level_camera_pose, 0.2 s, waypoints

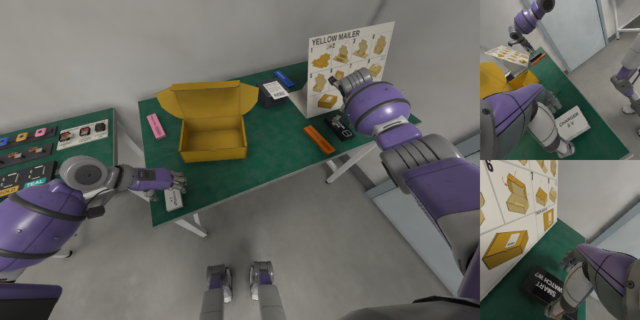R 433 486 488, 0 100 0, 94 1 35, 75, tips 15 1 124, 21 92 125, 3 92 125, -12 92 122. L -228 500 174, -1 100 -1, -94 -1 -35, 70, tips 15 -4 125, 21 -90 126, 4 -89 125, -13 -90 122. Base. Head -4 59. Camera 1316, 0 86 52, 100 0 0
R608622372500600500594501535075t500500500i500500500m500500500r500500500 L443625294499600499406499465070t500500500i500500500m500500500r500500500 B500500500 E500500

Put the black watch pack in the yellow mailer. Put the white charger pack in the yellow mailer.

R609628372500600500594500535069t500505500i500495500m501495500r500496500 L443631293499600500406499465049t500489500i500510500m500512500r500511500
